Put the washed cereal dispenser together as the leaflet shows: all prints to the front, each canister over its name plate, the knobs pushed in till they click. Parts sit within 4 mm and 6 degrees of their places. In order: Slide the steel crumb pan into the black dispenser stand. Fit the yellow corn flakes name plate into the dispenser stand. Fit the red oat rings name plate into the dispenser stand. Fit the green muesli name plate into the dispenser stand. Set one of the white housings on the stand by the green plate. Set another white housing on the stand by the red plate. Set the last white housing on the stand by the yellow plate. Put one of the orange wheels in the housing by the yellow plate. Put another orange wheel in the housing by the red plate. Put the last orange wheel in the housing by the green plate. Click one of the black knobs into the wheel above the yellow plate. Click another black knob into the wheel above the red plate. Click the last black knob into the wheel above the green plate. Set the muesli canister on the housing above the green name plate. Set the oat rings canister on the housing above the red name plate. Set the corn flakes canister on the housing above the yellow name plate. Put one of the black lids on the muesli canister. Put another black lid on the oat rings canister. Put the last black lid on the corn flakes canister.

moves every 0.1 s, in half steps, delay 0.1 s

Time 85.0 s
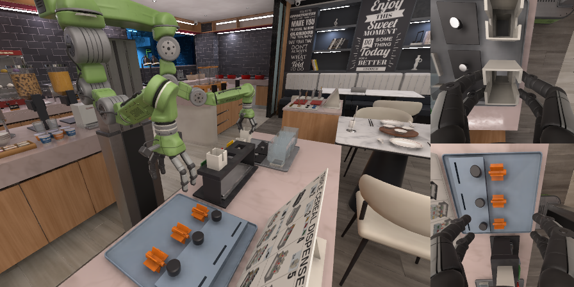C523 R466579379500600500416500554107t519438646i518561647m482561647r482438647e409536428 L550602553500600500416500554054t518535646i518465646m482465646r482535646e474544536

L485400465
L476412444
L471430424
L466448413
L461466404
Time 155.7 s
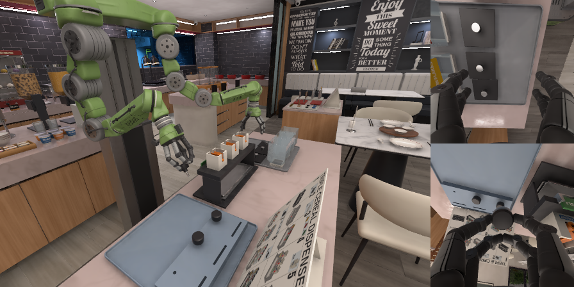C523 R472582410547582468535516592031t518478646i518524646m482505640r482496640e374559450 L558601546500600500416500554118t518566647i518433647m482433647r482567647e482546535

R509510608486498474500
R514510607486498474500
R515510609486498474500
R518510607486498474500
R520510606484498475500
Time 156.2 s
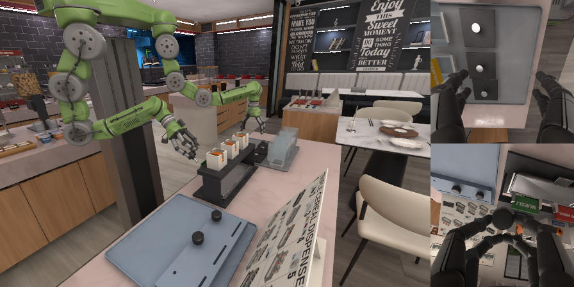C523 R476584442566562457539521590031t518478646i518524646m482505640r482496640e369559434 L558601546500600500416500554118t518566647i518433647m482433647r482567647e483546535

R523508608484500475500
R526508609486500474500
R527510606486498474500
R527510603484498475500
R529508602484498475500
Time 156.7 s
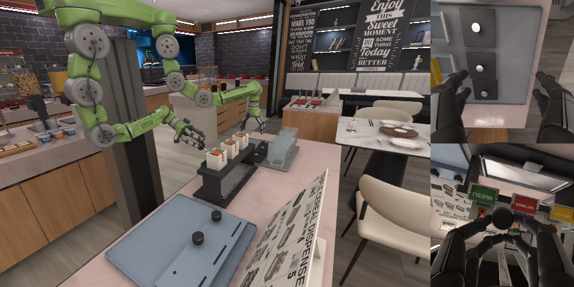C523 R484586470578537450544524586031t518478646i518524646m482505640r482496640e388564444 L558601546500600500416500554118t518566647i518433647m482433647r482567647e482546535

R530508604484498475500
R535508601485498476500
R542510596485498476500
R559508574486498478500
R581506541488498481500
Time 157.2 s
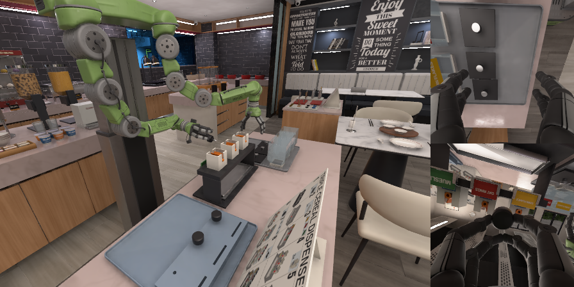C523 R495588497584509446550526583031t518478646i518524646m482505640r482496640e405559470 L558601546500600500416500554118t518566647i518433647m482433647r482567647e482546535

R585504508493498488500
R571502481497500495500
R547502473
hold
R502500492
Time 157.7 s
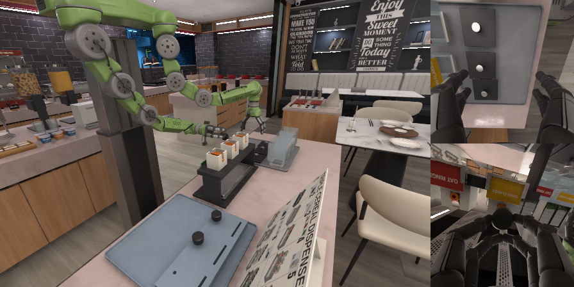C523 R512588498584499446552526581031t518478646i518524646m482505640r482496640e416554478 L559601546500600500416500554118t518566647i518433647m482433647r482567647e482546534

hold
Rt501534483i499452471
R497500499
Ri499452471
R500500496502498499500
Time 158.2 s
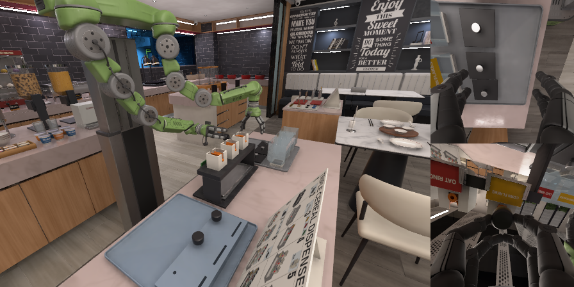C523 R513588498584500446552526581031t519478646i518524646m482505640r482496640e416554478 L558601546500600500416500554118t518566647i518433647m482433647r482567647e482546535

R500500493
R504498491501500497500
R507496493
R509498492
R509500492
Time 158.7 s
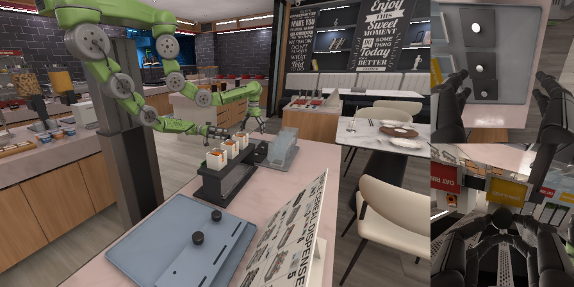C523 R514588496585499447552525582031t519478646i518524646m482505640r482496640e416554477 L558601546500600500416500554118t518566647i518433647m482433647r482567647e482546535

R505500492
hold
R497498499
hold
R499498498
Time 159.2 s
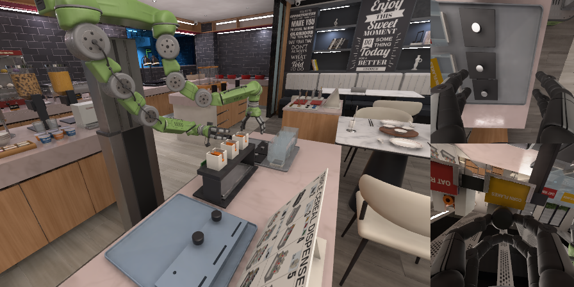C523 R516589495585499447552525582031t519478646i518524646m482505640r482496640e417554477 L558601546500600500416500554118t518566647i518433647m482433647r482567647e482546535

R507498493
R516496488
R518496487
R514498489
R511500491
